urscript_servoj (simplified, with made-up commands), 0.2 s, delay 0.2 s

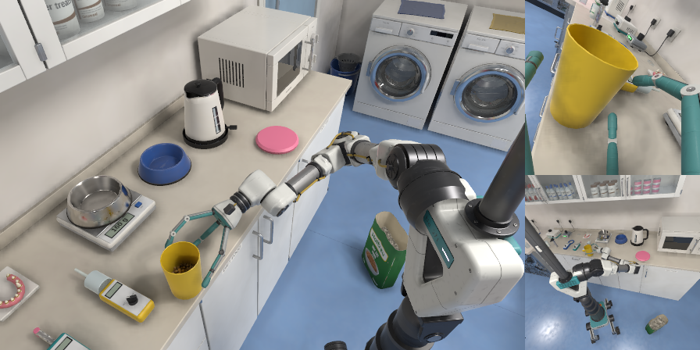R joints 6 60 -25 128 35 -20 110, 609 -172 985, 76 60 -26, 62 -79 -1, 115, tips 0 -111 194, 35 20 199, -35 20 199. Torso joints 352. Base. Camera 439 397 1798, -6 -73 -68, -100 7 1
servoj([0.1014, 1.0449, -0.4426, 2.2395, 0.6054, -0.3503, 1.9193])
rq_move(88)
set_thumb([0.000, -0.111, 0.194])
set_index([0.035, 0.020, 0.199])
set_middle([-0.035, 0.020, 0.199])
set_torso([0.352])
set_base([0.000, 0.000, 0.0000])

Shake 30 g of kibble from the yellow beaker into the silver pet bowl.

servoj([0.2472, 0.8796, -0.5545, 2.1623, 0.5656, -0.4522, 1.8753])
rq_move(87)
set_index([0.034, 0.020, 0.200])
set_middle([-0.034, 0.020, 0.200])
set_base([0.000, 0.000, 0.0002])
